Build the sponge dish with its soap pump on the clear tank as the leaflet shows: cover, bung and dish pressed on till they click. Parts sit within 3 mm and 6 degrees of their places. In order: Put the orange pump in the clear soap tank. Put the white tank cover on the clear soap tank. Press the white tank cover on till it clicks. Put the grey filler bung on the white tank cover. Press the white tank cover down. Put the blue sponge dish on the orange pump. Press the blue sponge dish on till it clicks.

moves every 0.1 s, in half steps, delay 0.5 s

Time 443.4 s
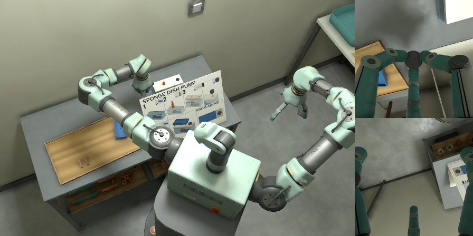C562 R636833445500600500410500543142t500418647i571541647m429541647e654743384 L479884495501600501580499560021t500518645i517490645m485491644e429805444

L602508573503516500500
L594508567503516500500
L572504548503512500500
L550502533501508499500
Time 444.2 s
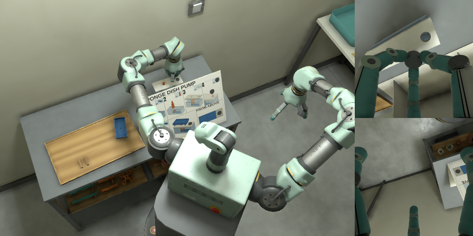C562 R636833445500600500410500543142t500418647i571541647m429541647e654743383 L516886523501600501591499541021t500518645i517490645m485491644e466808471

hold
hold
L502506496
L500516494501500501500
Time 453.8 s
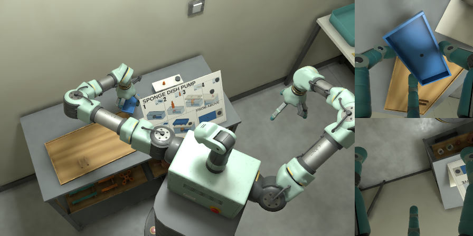C562 R636833445500600500410500543142t500418647i571541647m429541647e655743384 L459885482500600499596500472065t500549646i530480645m469480645e418802427

L580496563500544500500
L580500563500544500500
L580502560500544500500
L580504560501546499500
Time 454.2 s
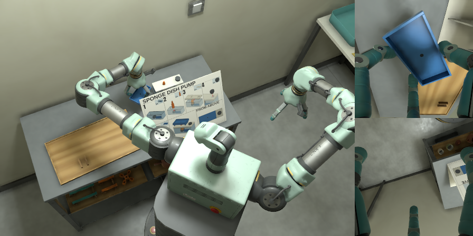C562 R636833445500600500410500543142t500418647i571541647m429541647e655743384 L471882496500600499585499447065t500549646i530480645m469480645e426805441

L576506559501544499500
L567508555501538499500
L551506543501530501500
L532506527501520501500
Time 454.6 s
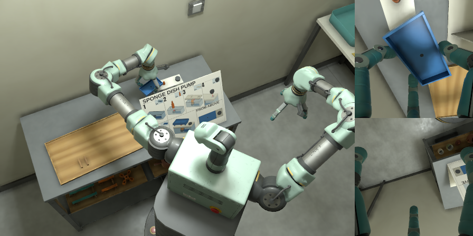C562 R636833445500600500410500543142t500418647i571541647m429541647e655743383 L485883508500600499567499426065t500549646i530480645m469480645e438806454

L516500512
hold
hold
L500496497
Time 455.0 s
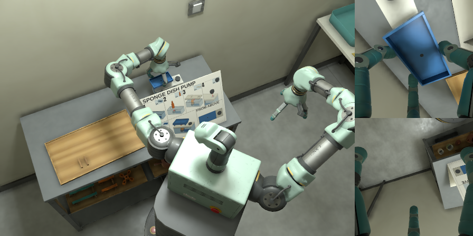C562 R636833445500600500410500543142t500418647i571541647m429541647e654743383 L498884518501600499546499411065t500549646i530480645m469480645e452807464

hold
L501496499
L508496503500496500500
L519494513500492500500
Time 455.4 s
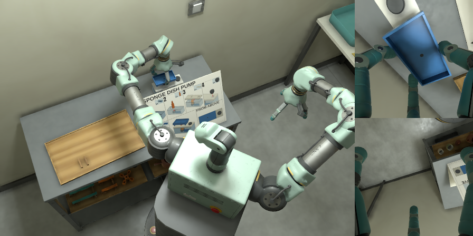C562 R636833445500600500410500543142t500418647i571541647m429541647e654743383 L501885521500600499540499408065t500549646i530480645m469480645e458808468

L536490529500482500500
L553488544500472500500
L565486555500466500500
L565488555500464500500
L551488543501472499500
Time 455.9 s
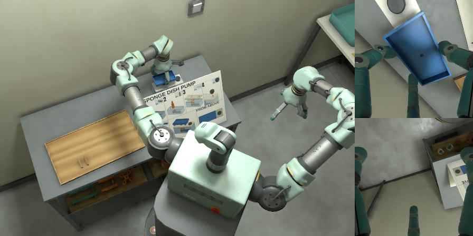C562 R636833445500600500410500543142t500418647i571541647m429541647e654743383 L501885522500600499541500409065t500549646i530480645m469480645e459808468

L535490528503480500500
hold
hold
L500496497t500481497i500512499m500512499
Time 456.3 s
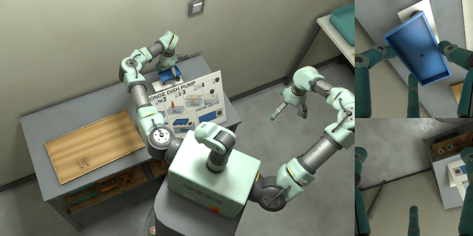C562 R636833445500600500410500543142t500418647i571541647m429541647e654743383 L508884529500600499553499415065t500549646i530480645m469480645e469809473

hold
hold
L494498490500504500500
L483500481500510500500
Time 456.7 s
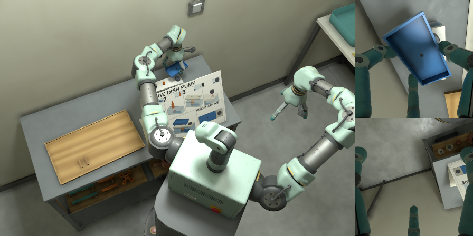C562 R636833445500600500410500543142t500418647i571541647m429541647e654743383 L516883536500600499565499424065t500549646i530480645m469480645e480809476

L463502464500520500500
L448504450500528500500
L436504439499534499500
L436504439499534499500
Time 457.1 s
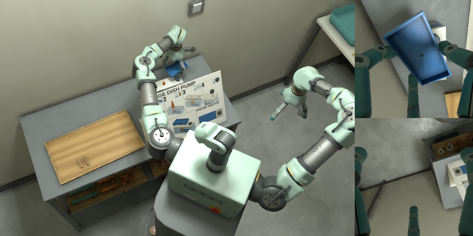C562 R636833445500600500410500543142t500418647i571541647m429541647e654743383 L516883536500600500565500424065t500549646i530480646m469480646e480809476

L451502450499528499500
L467502465500520500500
L486500481
hold
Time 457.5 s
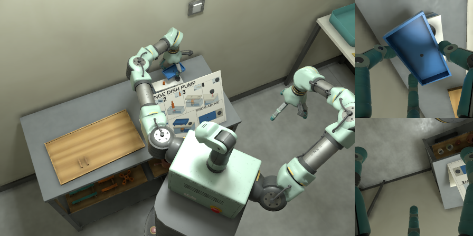C562 R636833445500600500410500543142t500418647i571541647m429541647e654743383 L511884531500600500557500418065t500549646i530480646m469480646e472809474

hold
hold
hold
L500502497501500501500
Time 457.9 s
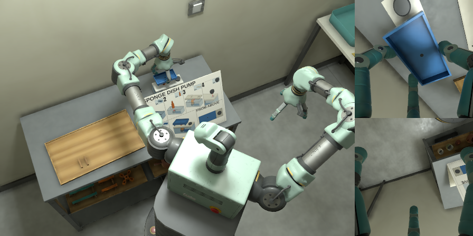C562 R636833445500600500410500543142t500418647i571541647m429541647e654743383 L501885523501600500541499409065t500549646i530480646m469480646e459808468

L500508497
L502514496
L502514496
L502516496
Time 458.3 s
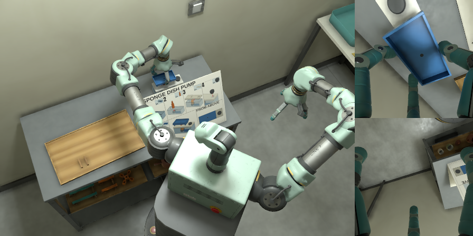C562 R636833445500600500410500543142t500418647i571541647m429541647e654743383 L501885522501600499540499408065t500549646i530480646m469480646e458808468

L500516497
L500516497
L500512497
hold
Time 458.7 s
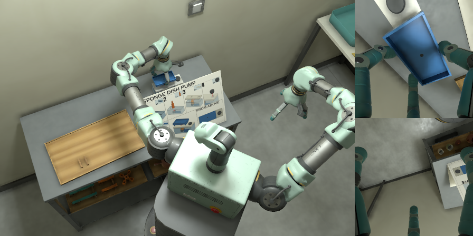C562 R636833445500600500410500543142t500418647i571541647m429541647e654743383 L500887522500600500540500408065t500549646i530480646m469480646e458809468

hold
hold
hold
L500500497t500485498i498505499m502505499
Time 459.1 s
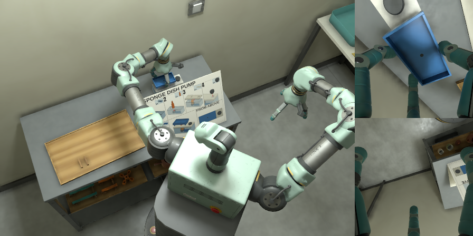C562 R636833445500600500410500543142t500418647i571541647m429541647e654743383 L500890522500600500540500408065t500549646i530480646m469480646e459811468

L500496497t500495500i500503500m500503500
Lt500501500i501500500m499500500
Lt500502500i502500500m498500500
Lt500503500i504499500m496499500
Lt500504500i505498500m495498500
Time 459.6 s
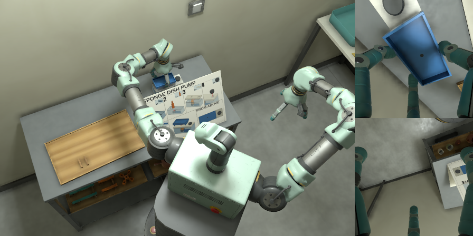C562 R636833445500600500410500543142t500418647i571541647m429541647e654743383 L501891522500600500540500408065t500549646i530480646m469480646e459811468

Lt500510500i516493500m485493500
Lt500507500i514494501
L502488496t500502500
L500478494t500493500i496503500m504503500
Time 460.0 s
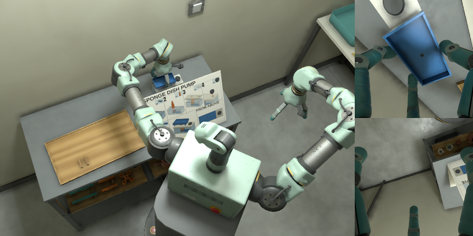C562 R636833445500600500410500543142t500418647i571541647m429541647e654743383 L501891522500600500540500408069t500551647i531479646m468479646e459811468

L504466489t500485500i496503500m505504501
L507462481t500487500i496503500
L513470467t500495500i496503500m504503500
L520484456i498501500m502501500
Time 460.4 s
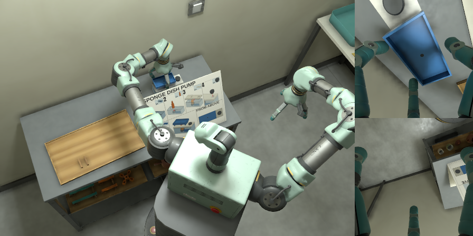C562 R636833445500600500410500543142t500418647i571541647m429541647e654743383 L500891522500600500540500408093t500560647i545473647m455473646e459811468

L518494457t500496499i493504499m507504499
L515496465t500497500i498501500m501501500
Lt500495499i494504499m506504499
Lt500501500i501499500m499499500
